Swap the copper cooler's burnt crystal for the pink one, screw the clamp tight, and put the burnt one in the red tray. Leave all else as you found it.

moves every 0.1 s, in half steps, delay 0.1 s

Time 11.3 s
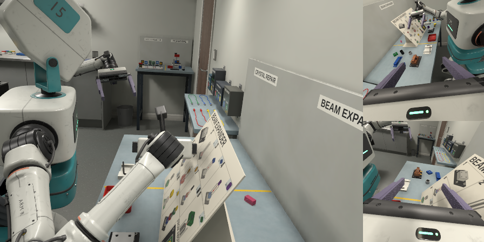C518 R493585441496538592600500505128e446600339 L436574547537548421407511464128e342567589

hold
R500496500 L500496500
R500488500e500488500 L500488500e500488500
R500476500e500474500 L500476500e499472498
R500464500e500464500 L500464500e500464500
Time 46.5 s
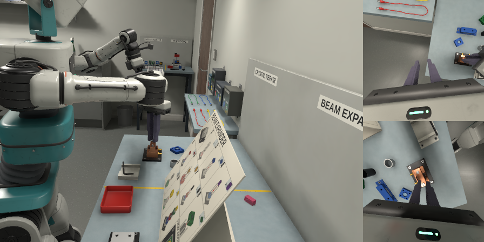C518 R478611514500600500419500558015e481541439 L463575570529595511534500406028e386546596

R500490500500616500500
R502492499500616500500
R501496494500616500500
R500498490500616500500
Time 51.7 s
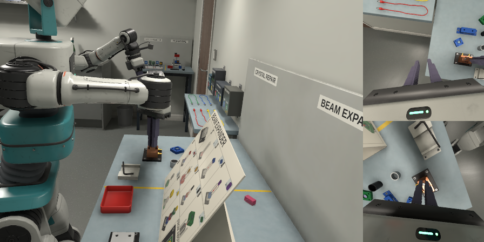C518 R478612503500600500413500549008e485541429 L463575570529595511534500406028e386546596

hold
hold
R500496500500500500510
R500496500500500500508
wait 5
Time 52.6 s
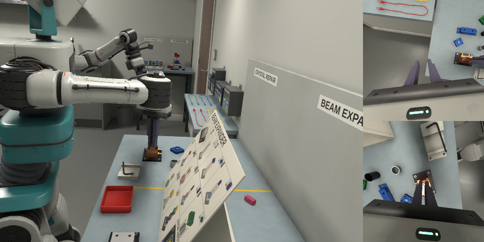C518 R478612503500600500407500538008e485541429 L463575570529595511534500406028e386546596

hold
R500502500500506500500
R500502500500544500500
R499502498500590500500
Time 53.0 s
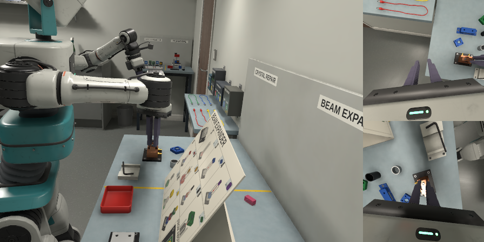C518 R478611504500600500408500539016e485540429 L463575570529595511534500406028e386546596

R499500498500610500500
R500500500500614500500
R500500500500616500500
R500500500500616500500
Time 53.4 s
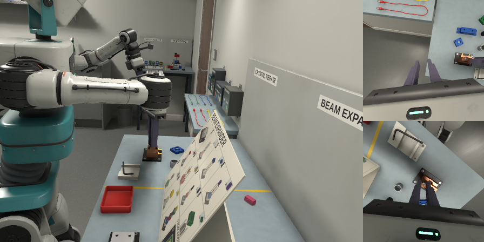C518 R478611503500600500461500592016e485541429 L463575570529595511534500406028e386546596

R500500500500616500500
R500500500501616502500e500512500
R498500501501616502500
R500502500500616500500 L500500500
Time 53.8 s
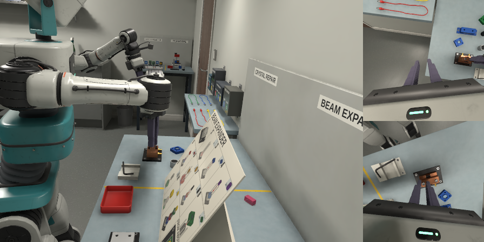C518 R478611504500600500547500588016e485542429 L463575570529595511534500406028e386546596

R500500500500616500500
R500500500500616500500
R500500500500616500500
R500500500500616500500
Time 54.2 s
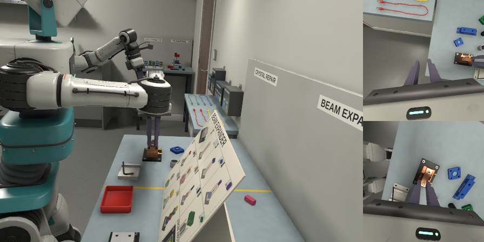C518 R478612504500600500598500519016e485544429 L463575570529595511534500406028e386546596

R500500500500614500500
R500502500500614500500
R500502500500616500500
R500500500500616500500e497516500
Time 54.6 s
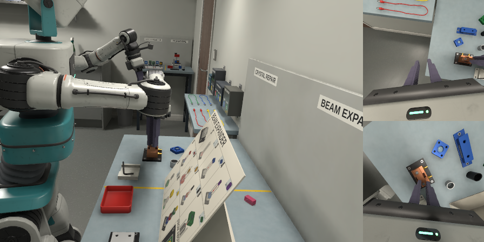C518 R478612504500600500577500436016e485545429 L463575570529595511534500406028e386546596

R500500500500616500500
R500502500500616500500
R500500500500616500500
R500500500500616500500
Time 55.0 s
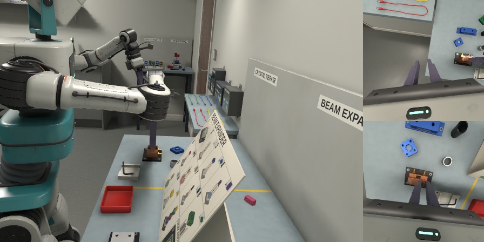C518 R478612504500600500499500400016e484548429 L463575570529595511534500406028e386546596

R502500499499616498500
R500500500500610500484
R498500501500570500500
R500500500500526500500
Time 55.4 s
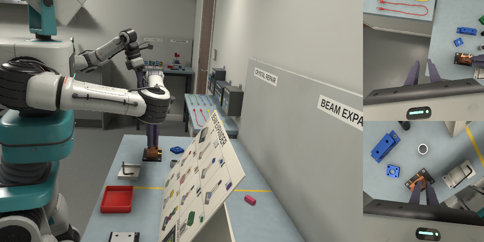C518 R478612504500600500423500437016e484550429 L463575570529595511534500406028e386546596

R500500500
R500500500500494500500
R500500500500454500500
R500500500500410500500
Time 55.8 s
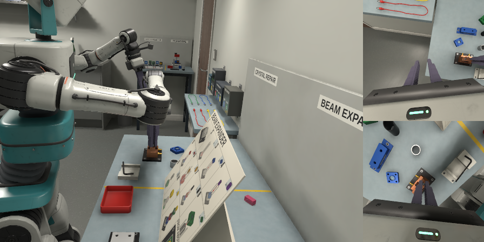C518 R478612504500600500417500445008e484550429 L463575570529595511534500406028e386546596

R500500500500388500500
R500500500500384500500
R500500500500384500500
R500500500499386498500
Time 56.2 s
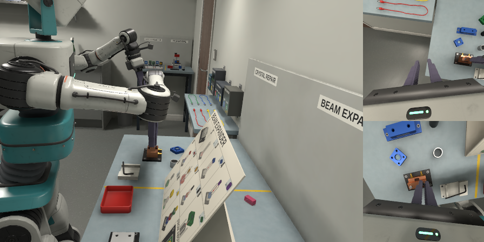C518 R478612504500600500480500402008e484548428 L463575570529595511534500406028e386546596

R500500500499386498500
R500500500500384500500
R500500500500384500500
R500500500500384500500
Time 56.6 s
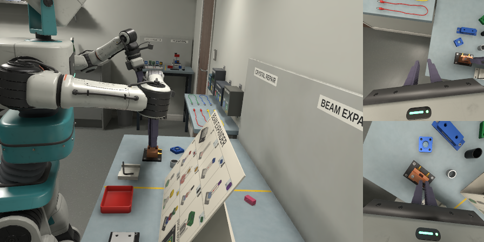C518 R478612503500600500563500422008e484546429 L463575570529595511534500406028e386546596

R500500500500384500500
R500500500500384500500
R500500500500384500500
R500500500500384500500
